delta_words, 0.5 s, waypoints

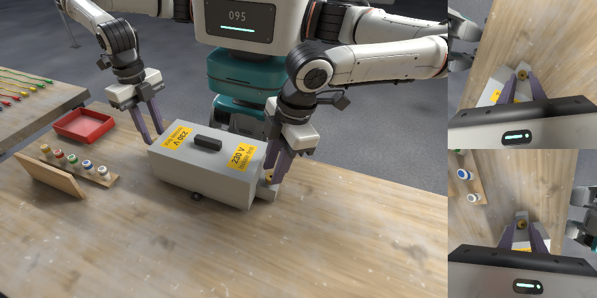R -201 432 522, 10 99 -4, 63 -3 78, 34. L 104 433 384, -10 99 4, 28 7 -96, 34. Base. Camera 521, -1 68 73, 100 2 0

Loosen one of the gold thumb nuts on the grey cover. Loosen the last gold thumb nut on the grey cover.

R right 0 tipaway 6 cw 60 tipright 3 L right 0 tipnear 6 cw 60 tipleft 3 B500500500
